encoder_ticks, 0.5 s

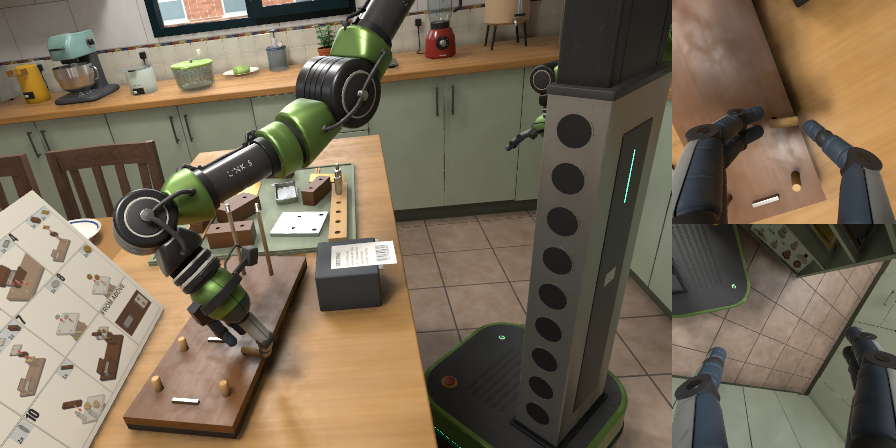R joints 3 -53 126 0 -88 0, 150 -223 856, 42 -2 -91, 91 -4 42, 126, tips 0 -75 146, 12 74 147, -12 74 147. L joints 92 41 41 -33 -104 -86, 19 755 920, 13 -26 -96, -97 -25 -6, 43, tips 0 31 146, 12 -29 147, -12 -30 147. Torso joints 737. Base. Camera -510 947 1386, 72 -51 -47, -62 -77 -11
2082,1448,3482,2048,1041,2046,126,0,-75,146,12,74,147,-12,74,147,3095,2517,2515,1669,869,1070,43,0,31,146,12,-29,147,-12,-30,147,737,0,0,2048

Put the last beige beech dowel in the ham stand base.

2063,1447,3483,2051,1041,2064,126,0,-75,146,12,74,147,-12,74,147,3093,2522,2470,1676,902,1094,43,0,30,146,12,-29,147,-12,-30,147,737,0,0,2048
